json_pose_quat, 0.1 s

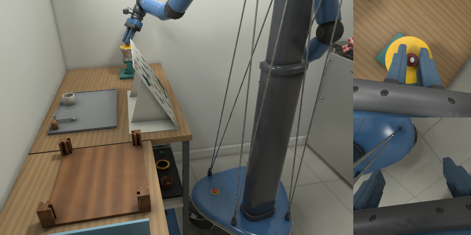R 143 -215 722, 10 0 -100, 76 -64 8, 94. L 604 469 1049, -20 54 -82, 94 34 0, 20. Base. Camera -935 745 1420, 82 -30 -49, -35 -94 -2
{"right": {"position": [0.143, -0.215, 0.722], "rotation": [0.021, 0.904, 0.424, 0.045], "gripper": 0.094}, "left": {"position": [0.604, 0.469, 1.049], "rotation": [0.246, -0.546, -0.782, -0.174], "gripper": 0.020}, "base": [0.000, 0.000, 0.000]}

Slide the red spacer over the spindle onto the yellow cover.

{"left": {"position": [0.604, 0.469, 1.048], "gripper": 0.032}}
